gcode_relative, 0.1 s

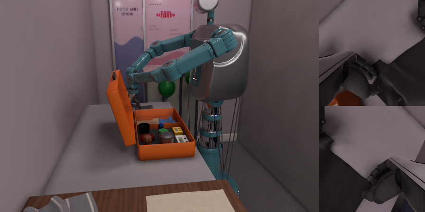R 485 -206 830, -55 8 -83, 84 0 -55, 24, tips 15 27 124, 21 67 125, 4 66 125. L 485 -15 835, -54 -9 -83, -84 -1 55, 24, tips 15 -27 124, 21 -67 126, 4 -66 126. Base. Camera 543 1402 1340, -13 -94 -31, -99 14 0

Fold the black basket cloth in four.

T1 G91 G1 X2.6 Y-0.3 Z1.0 A0.0 B-1.6 C0.0 S24.1
T2 G91 G1 X2.9 Y0.2 Z1.1 A0.0 B-1.8 C0.0 S24.2
